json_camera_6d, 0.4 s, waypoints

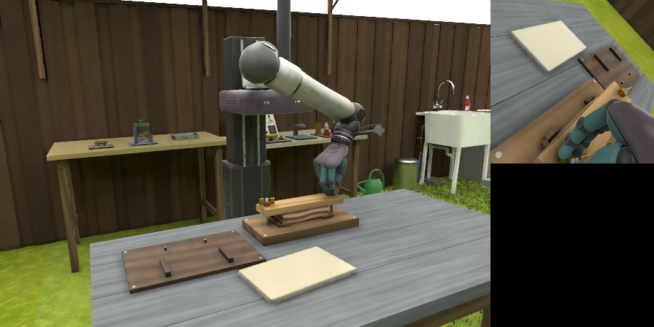R 254 78 1042, 3 98 21, -72 16 -67, 8, tips 12 35 124, 23 54 123, 8 62 126, -10 43 56, -22 42 51. Base. Camera 397, -2 -98 -21
{"arm": {"position": [0.254, 0.078, 1.042], "rotation": [0.690, 0.132, -0.711, -0.723, 0.163, -0.671], "gripper": 0.008, "thumb": [0.012, 0.035, 0.124], "index": [0.023, 0.054, 0.123], "middle": [0.008, 0.062, 0.126], "ring": [-0.010, 0.043, 0.056], "little": [-0.022, 0.042, 0.051]}, "base": [0.000, 0.000, 0.000]}

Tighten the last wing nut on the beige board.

{"arm": {"position": [0.251, 0.078, 1.043], "rotation": [0.362, 0.194, -0.912, -0.932, 0.098, -0.350], "gripper": 0.000, "thumb": [0.014, 0.051, 0.119], "index": [0.022, 0.051, 0.122], "middle": [0.006, 0.053, 0.122], "ring": [-0.011, 0.043, 0.056], "little": [-0.021, 0.041, 0.052]}, "base": [0.000, 0.000, 0.000]}
